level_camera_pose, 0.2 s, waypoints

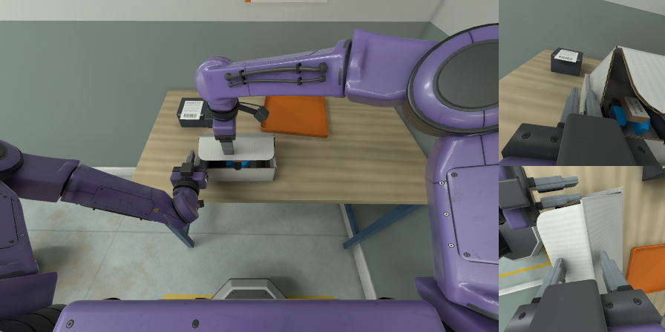R -57 418 389, 0 99 17, 0 -17 99, 60. L -173 507 406, 0 15 99, 100 -1 0, 15. Base. Head 0 54. Camera 602, 0 81 58, 100 0 0
R486604347500599517500483599060 L457627352500515599600499500015 B500500500 E500500

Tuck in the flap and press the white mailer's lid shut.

R486607349500598518500482598060 L457629352500517599600500500015
